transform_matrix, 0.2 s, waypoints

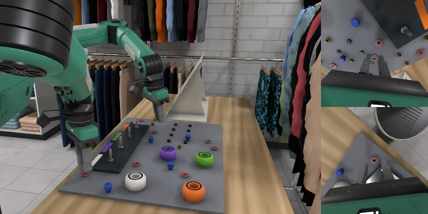R 359 -164 46, 0 0 -100, -54 84 0, 36. L 596 114 72, 16 6 -99, -37 93 0, 20. Base. Camera 503 -834 421, 10 95 -30, 100 -10 1
right matrix: -0.843 -0.538 0.000 0.359 -0.538 0.843 0.000 -0.164 0.000 0.000 -1.000 0.046; gripper: 0.036
left matrix: -0.915 -0.372 0.156 0.596 -0.367 0.928 0.061 0.114 -0.167 -0.001 -0.986 0.072; gripper: 0.020
base: 0.000 0.000 0.000

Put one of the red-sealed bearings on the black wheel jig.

left matrix: -0.942 -0.300 0.150 0.550 -0.296 0.954 0.046 0.091 -0.156 -0.001 -0.988 0.083; gripper: 0.000
